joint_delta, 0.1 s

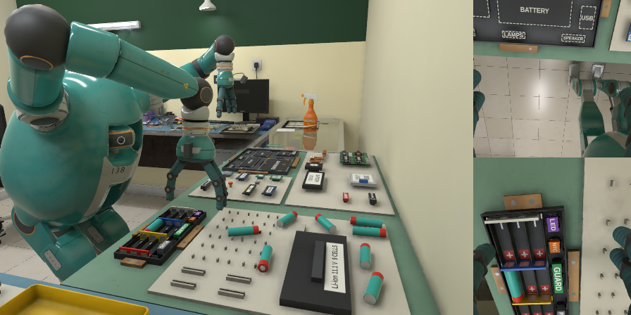R joints 134 72 -108 114 106 -73 65, 463 -201 59, -4 -4 -100, 100 -3 -4, 113, tips 0 -64 147, 12 65 148, -12 65 148. L joints 105 104 -49 126 -62 102 -35, 367 313 203, 0 0 -100, 0 -100 0, 126, tips 0 75 145, 12 -74 147, -12 -74 147. Torso joints 373. Base. Camera 767 -859 327, -29 93 -24, 96 29 -2

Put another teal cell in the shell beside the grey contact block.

R500500500500500500500514t500489499i500509499m500509499
